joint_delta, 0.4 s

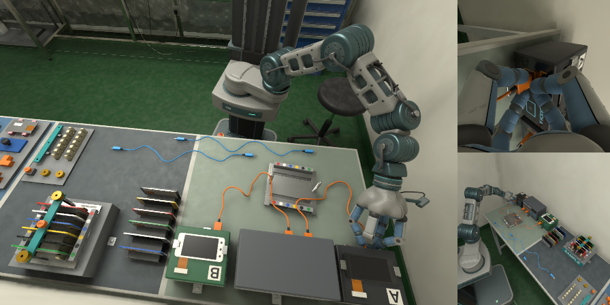R joints -75 20 41 82 33 15 67, 588 539 62, 74 14 -66, 60 -59 54, 14, tips 0 -23 155, 6 0 148, 0 10 150, -23 0 156. Torso joints 518. Base. Camera 822 217 689, -51 -18 -84, -34 94 0

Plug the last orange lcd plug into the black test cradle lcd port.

R492505489522503479512486t501535476i469500470m500466468r551497455 B500500499
